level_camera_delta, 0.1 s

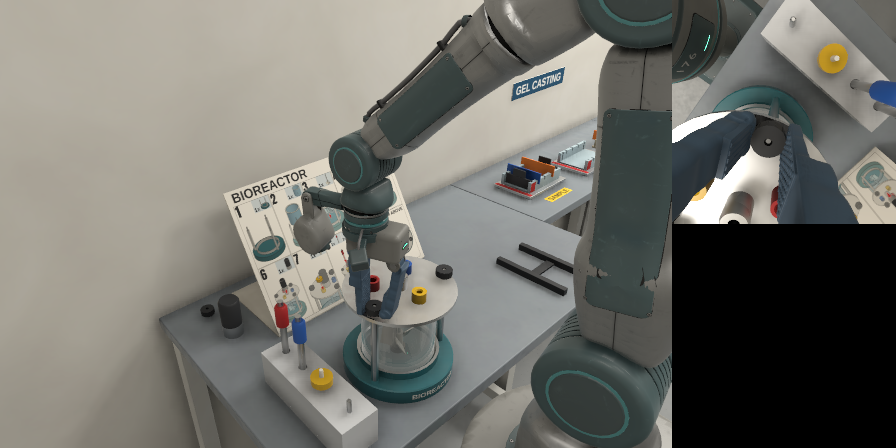R 27 513 643, -1 100 0, -88 0 47, 26. Base. Camera 698, -2 49 87, 100 4 0

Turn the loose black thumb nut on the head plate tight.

R505500505499559499474 B500500500
